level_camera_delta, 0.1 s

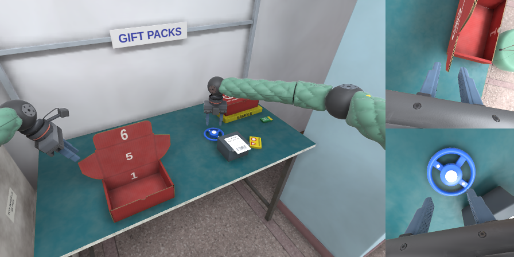R 115 676 929, 0 100 -1, 100 0 0, 56. L -402 537 547, 39 90 19, 49 -3 -87, 30. Base. Camera 773, 0 61 79, 100 -1 0

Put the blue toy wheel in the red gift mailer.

R511532515501506500500 L499500501501503500500 B500500500
